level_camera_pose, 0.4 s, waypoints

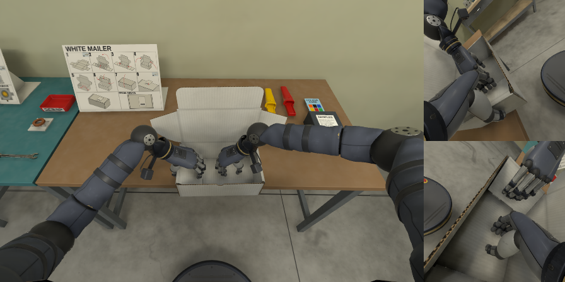R 73 660 367, 18 98 0, -98 18 2, 33, tips 16 23 125, 21 70 125, 4 70 125, -12 71 122, -28 73 109. L -85 618 332, 0 100 1, -100 0 -2, 62, tips 15 -7 124, 21 -84 125, 4 -84 125, -13 -80 122, -28 -82 109. Base. Head 0 52. Camera 1481, 0 79 62, 100 0 0
R518665342518598500402518502033t500500500i500500500m500500500r500500500l500500500 L479655333500600501400500498062t500500500i500500500m500500500r500500500l500500500 B500500500 E500500

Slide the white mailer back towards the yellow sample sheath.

R519668341519598500402519502044i500522500m500501500 L478657333500600500400500498040t501477497i500510499m500505500r500499500 B499500500 E501499
